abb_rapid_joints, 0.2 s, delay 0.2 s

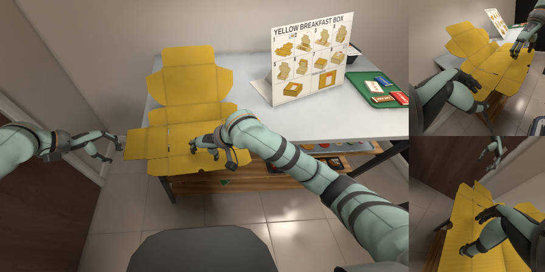R joints 35 29 -40 119 72 -95 28, 383 -28 910, 5 -3 -100, 44 90 -1, 64, tips 12 1 105, 17 78 106, 3 78 106. L joints 9 66 -11 119 105 -64 30, 380 247 950, -20 -46 -87, -91 42 -1, 30, tips 13 -18 105, 18 -61 106, 3 -61 105. Torso joints 285. Base. Camera 99 -4 1404, 59 -4 -81, -7 -100 1
T_ROB_R: MoveAbsJ [35.1,28.7,-39.7,118.5,72.0,-94.5,28.0], vmax, fine, tool0;
T_ROB_R: g_MoveTo 63.9;
T_ROB_R: Set_thumb [12.4,1.2,104.7];
T_ROB_R: Set_index [17.5,77.7,105.5];
T_ROB_R: Set_middle [3.3,77.6,105.6];
T_ROB_L: MoveAbsJ [9.0,66.2,-11.0,118.9,105.1,-63.8,30.4], vmax, fine, tool0;
T_ROB_L: g_MoveTo 30.2;
T_ROB_L: Set_thumb [12.7,-18.0,104.7];
T_ROB_L: Set_index [18.1,-60.7,105.6];
T_ROB_L: Set_middle [3.4,-60.8,105.3];
Set_torso [284.6];
Set_base [0.0,0.0,0.0];

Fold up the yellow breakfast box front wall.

T_ROB_R: MoveAbsJ [34.8,28.8,-40.0,119.5,71.7,-94.9,28.7], vmax, fine, tool0;
T_ROB_R: Set_thumb [12.6,1.2,104.7];
T_ROB_R: Set_index [17.4,77.6,105.5];
T_ROB_R: Set_middle [3.3,77.5,105.6];
T_ROB_L: MoveAbsJ [8.1,66.6,-10.3,119.8,105.0,-63.5,30.5], vmax, fine, tool0;
T_ROB_L: Set_thumb [12.7,-18.6,104.6];
T_ROB_L: Set_index [18.1,-60.5,105.5];
T_ROB_L: Set_middle [3.4,-60.9,105.3];
Set_base [2.1,0.1,0.0];
